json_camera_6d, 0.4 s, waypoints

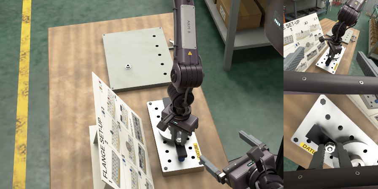R 122 146 1456, 4 70 71, -81 -40 43, 26. L 201 131 1081, -45 -39 80, 85 -47 25, 110. Base. Camera 1208, -4 -70 -71
{"right": {"position": [0.122, 0.146, 1.456], "rotation": [-0.586, 0.594, -0.551, -0.809, -0.399, 0.431], "gripper": 0.026}, "left": {"position": [0.201, 0.131, 1.081], "rotation": [-0.284, -0.790, -0.543, 0.846, -0.473, 0.246], "gripper": 0.110}, "base": [0.000, 0.000, 0.000]}

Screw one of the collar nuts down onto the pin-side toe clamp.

{"right": {"position": [0.123, 0.146, 1.456], "rotation": [0.302, 0.675, -0.674, -0.953, 0.237, -0.189], "gripper": 0.026}, "left": {"position": [0.202, 0.132, 1.081], "rotation": [-0.284, -0.791, -0.542, 0.846, -0.473, 0.247], "gripper": 0.110}, "base": [0.000, 0.000, -0.001]}
